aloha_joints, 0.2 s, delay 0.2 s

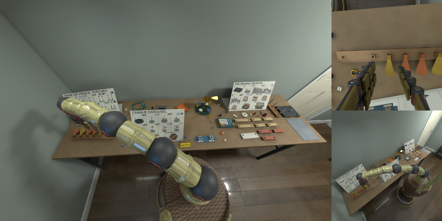R joints -42 59 10 39 -1 73 -119, 649 548 170, 0 -2 -100, 33 94 -2, 45. Torso joints 273. Base. Camera 49 173 936, 57 -23 -79, -36 -93 1
[-0.726, 1.029, 0.173, 0.680, -0.011, 1.267, -2.075, 0.34, 0.273, 0.000, 0.000, 0.000]

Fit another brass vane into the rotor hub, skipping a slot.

[-0.732, 1.090, 0.207, 0.673, -0.005, 1.168, -2.076, 0.34, 0.273, 0.000, 0.000, 0.000]
